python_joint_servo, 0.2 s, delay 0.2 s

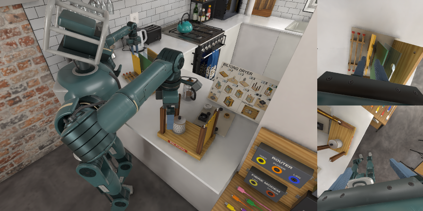R joints 149 46 -118 109 -48 96 -125, 357 -207 439, 0 0 -100, 0 -100 0, 110. L joints 110 109 -93 63 -102 99 -106, 167 762 228, 3 2 -100, 86 51 4, 26. Torso joints 488. Base. Camera 305 -701 899, 3 76 -65, 100 -4 0
right.servo_j([2.609, 0.809, -2.060, 1.903, -0.841, 1.670, -2.187])
right.gripper.move(0.110)
left.servo_j([1.920, 1.906, -1.630, 1.106, -1.788, 1.722, -1.853])
left.gripper.move(0.026)
torso.move(0.488)
base.move(0.000, 0.000, 0.000)

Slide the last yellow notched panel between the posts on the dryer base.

left.servo_j([1.933, 1.924, -1.824, 1.092, -1.712, 1.555, -1.845])
